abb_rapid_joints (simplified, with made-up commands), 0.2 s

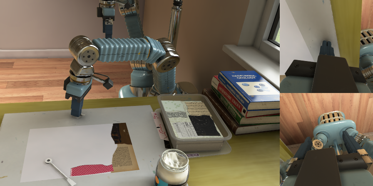R joints -46 23 20 64 -17 112 62, 308 57 881, 0 0 -100, 0 -100 0, 94. L joints 50 12 35 67 -21 91 -44, 458 486 760, 13 -6 -99, -42 -91 0, 2. Torso joints 185. Camera 459 1265 1295, -23 -83 -51, -97 22 8
T_ROB_R: MoveAbsJ [-46.4,23.0,19.7,63.7,-16.9,112.4,62.1], v10, fine, tool0;
T_ROB_R: g_MoveTo 94.0;
T_ROB_L: MoveAbsJ [49.8,12.2,35.4,66.6,-21.0,90.9,-44.5], v10, fine, tool0;
T_ROB_L: g_MoveTo 1.6;
Set_torso [184.7];

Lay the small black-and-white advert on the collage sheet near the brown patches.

T_ROB_L: MoveAbsJ [48.5,12.9,35.5,63.5,-21.7,93.5,-44.3], v80, fine, tool0;
T_ROB_L: g_MoveTo 3.4;
